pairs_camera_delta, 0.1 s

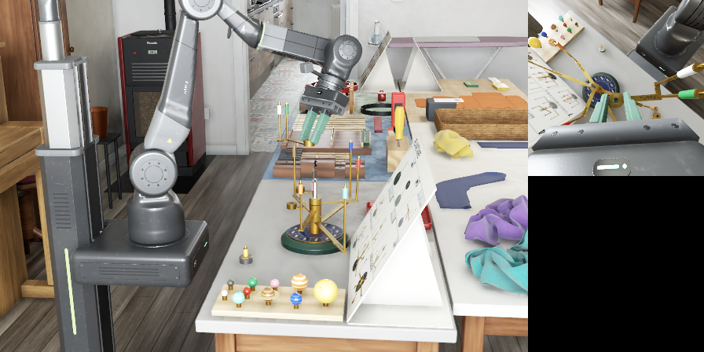R 110 -93 1795, -37 93 -5, -63 -21 74, 27. Camera 1435, -2 -96 -28

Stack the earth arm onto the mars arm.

position x=+3 y=+9 z=-31 rotation rx=-0.7 ry=-8.6 rz=-2.6 grip=-13
